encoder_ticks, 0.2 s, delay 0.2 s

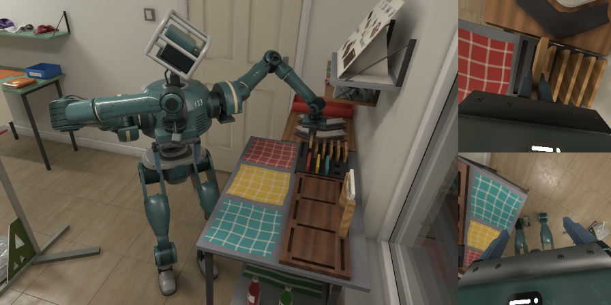R joints 121 32 -94 101 -61 98 -110, 403 -105 1101, 0 0 -100, 0 -100 0, 110. L joints 46 126 -87 100 -90 62 -61, 76 688 872, -26 23 -94, 64 77 1, 11. Torso joints 343. Base. Camera 1184 -295 1629, -77 36 -52, 41 91 2
3430,2413,981,3195,1350,3159,793,110,2574,3485,1062,3188,1028,2756,1356,11,343,0,0,2048

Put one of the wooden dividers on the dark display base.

3430,2414,981,3194,1350,3159,793,110,2552,3475,1118,3249,1013,2791,1436,0,343,0,0,2048
